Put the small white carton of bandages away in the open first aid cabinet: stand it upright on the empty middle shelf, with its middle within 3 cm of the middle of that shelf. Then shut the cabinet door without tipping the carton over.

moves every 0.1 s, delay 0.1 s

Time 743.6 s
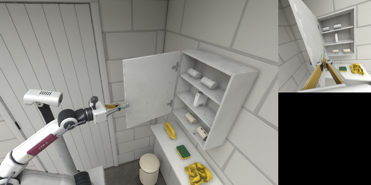C532 R482610398585510552552500415000

hold
hold
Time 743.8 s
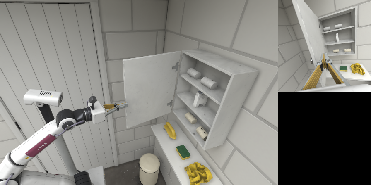C532 R481610398584510553553500415000

hold
R493500508500496500500
R484499516500492500500
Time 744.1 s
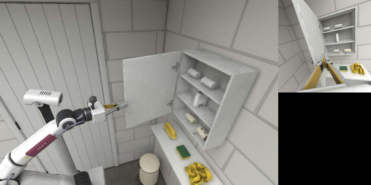C532 R481610398584511553553500415000

R474499528500486500500
R469499537500483500500
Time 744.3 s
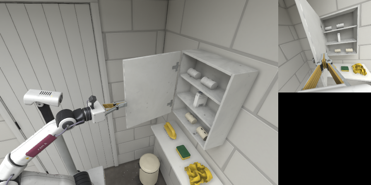C532 R479610401582511556557500417000

R475500543500483500500
R487500543500486500500
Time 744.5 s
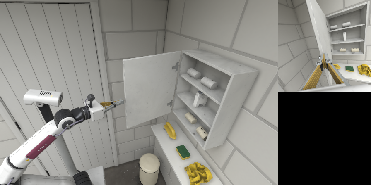C532 R472609408574510566566500425000

R507500541
R522500534
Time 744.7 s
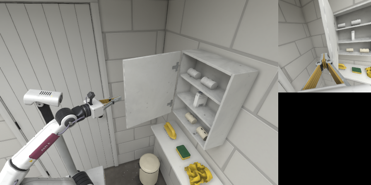C532 R471609414570511571571500430000

R530500518500503500500
R531500498501507500500
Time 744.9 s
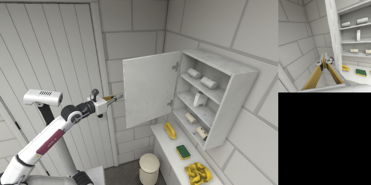C532 R474609421568511573573500432000

R529499481501511500500
R529500472501512500500
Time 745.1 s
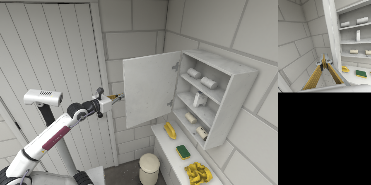C532 R480609422570511570571500429000

R529500466500513499500
R530500463500514499500
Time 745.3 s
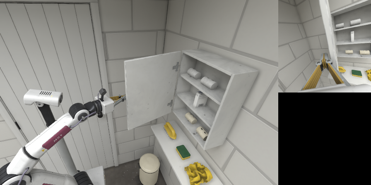C532 R485609417575511565565501424000

R535500459500517500500
R540500455500518500500
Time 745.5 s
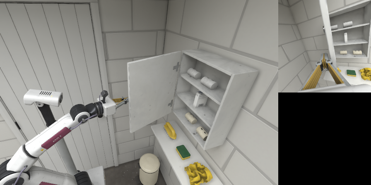C532 R490609411580510559559500419000

R546500453500519500500
R550500454500518500500
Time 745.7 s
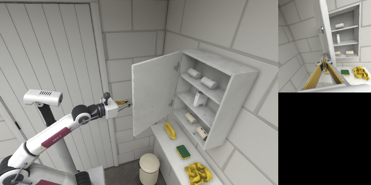C532 R497609404586510550550500413000

R554500459500517500500
R556500463500515500500
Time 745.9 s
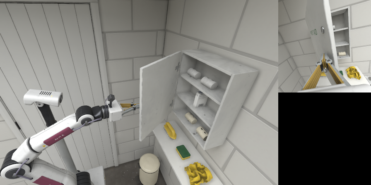C532 R508609393592510538538500408000

R558500468500513500500
R560501472500512500500
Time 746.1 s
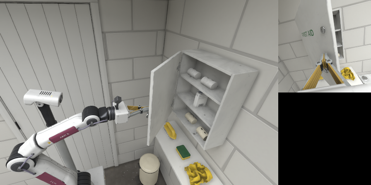C532 R518609387595511530530500405000

R562501477500510500500
R563500482500508499500
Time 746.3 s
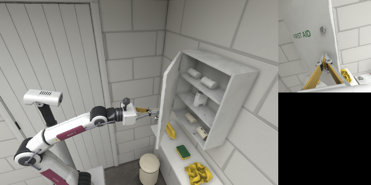C532 R528609382597511523523500403000

R564500487500506499500
R564500492500505499500
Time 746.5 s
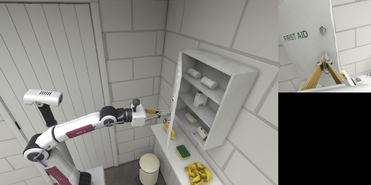C532 R537609380597511520520500402000

R561500496
R556500500500502499500
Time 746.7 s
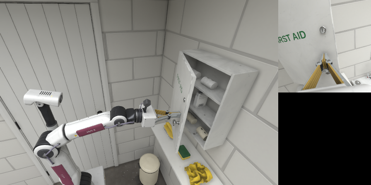C532 R551609378598511516516500401000

R551500502
R546500505
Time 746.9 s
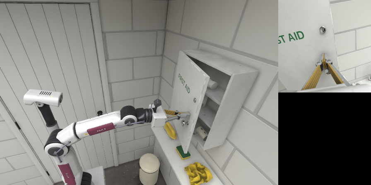C532 R559609378598511516516500401000

R538500506
R529500506
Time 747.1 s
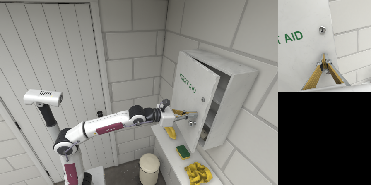C532 R568609379598511515515500401000

R522500505
R518500505
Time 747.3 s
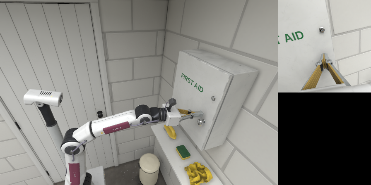C532 R575609380598511515515500401000

R511500503
hold
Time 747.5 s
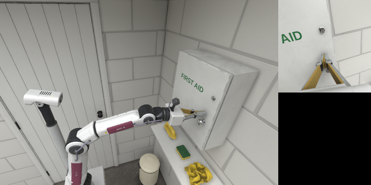C532 R577609381598511515515500401000

hold
R493500499
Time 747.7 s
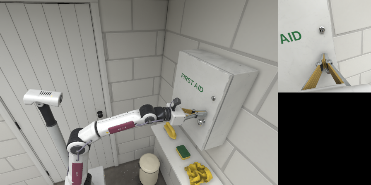C532 R578609381598510515515500401000

R482500497500500501540
R464499494500500501540
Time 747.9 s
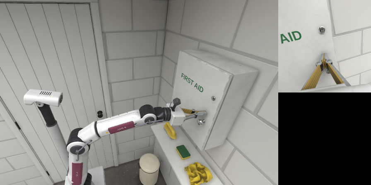C532 R576610380598510515515500401000

R453500492500500502540
R446500491499500502540
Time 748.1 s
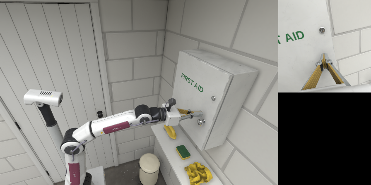C532 R570610380598511515515500401000

R448500492499500503540
R458500494499500502540
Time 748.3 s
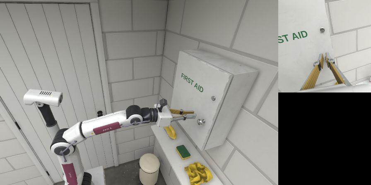C532 R560610378598512515515500401024

R471501496500500502540
R485501498500500502540
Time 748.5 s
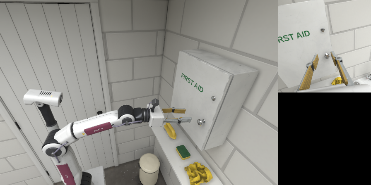C532 R553609377598513515515500401055

R493500499500500501540
R499500500500500501540
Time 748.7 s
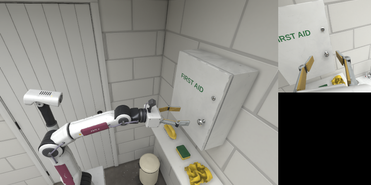C532 R550609377598514515515500401099

R500500500500500500540
hold
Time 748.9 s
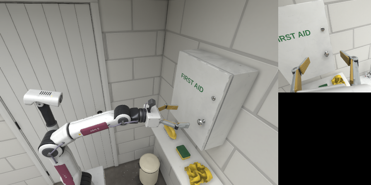C532 R550609377598514515515500401142

hold
hold
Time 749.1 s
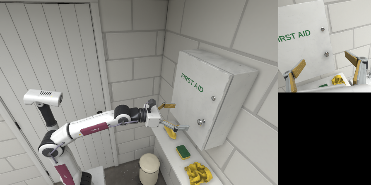C532 R550609377598514515515500401144

hold
hold
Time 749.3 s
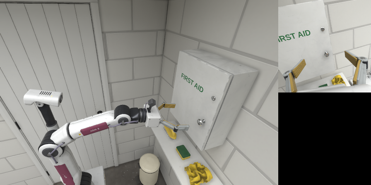C532 R550609377598514515515500401144

hold
hold
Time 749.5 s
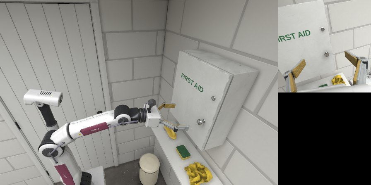C532 R550609377598514515515500401144

hold
hold
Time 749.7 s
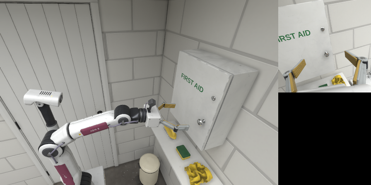C532 R550609377598514515515500401144

done
